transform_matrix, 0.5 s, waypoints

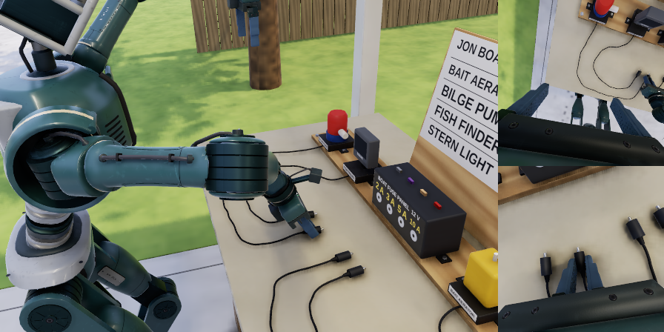R 509 -184 855, 50 -5 -87, -11 -99 0, 16. L 500 208 1212, 0 0 -100, 0 -100 0, 110. Base. Camera 186 -929 1496, 21 84 -50, 96 -28 -7
right matrix: 0.862 -0.110 0.495 0.509 -0.095 -0.994 -0.055 -0.184 0.498 0.000 -0.867 0.855; gripper: 0.016
left matrix: 1.000 0.001 0.001 0.500 0.001 -1.000 -0.001 0.208 0.001 0.001 -1.000 1.212; gripper: 0.110
base: 0.000 0.000 0.000

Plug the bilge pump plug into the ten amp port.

right matrix: 0.863 -0.100 0.496 0.535 -0.088 -0.995 -0.049 -0.204 0.498 -0.001 -0.867 0.892; gripper: 0.000
left matrix: 1.000 0.001 0.001 0.501 0.001 -1.000 -0.001 0.208 0.001 0.001 -1.000 1.212
